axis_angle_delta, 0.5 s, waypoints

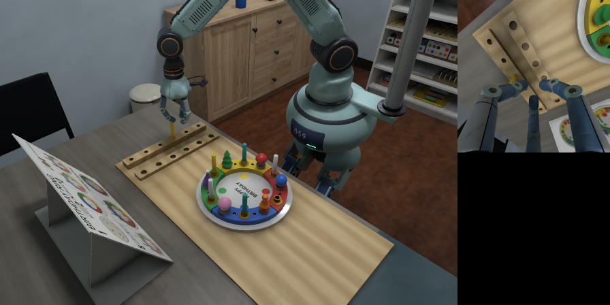R 419 -255 151, 0 1 -100, 87 49 0, 23, tips 0 -20 146, 17 10 146, -17 10 146. Base. Camera 934 518 744, -54 -56 -63, -72 69 0

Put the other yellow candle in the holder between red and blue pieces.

position: -0.7 -6.2 -2.8; rotation: -0.56 -0.13 -0.82 0.9; gripper: 2.3; thumb: 0.0 0.0 0.0; index: 0.0 0.0 0.0; middle: 0.0 0.0 0.0
base: 0.0 0.0 0.0
